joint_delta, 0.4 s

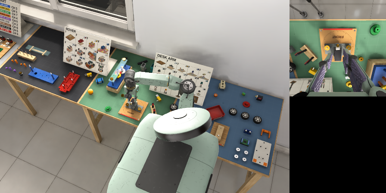R joints -7 103 -85 98 -76 93 -73, 499 435 125, 0 0 -100, 1 100 0, 31. Torso joints 590. Base. Camera -418 -124 1669, 51 26 -82, 41 -91 -3

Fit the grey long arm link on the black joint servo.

R575552549495561541607504 B500500500
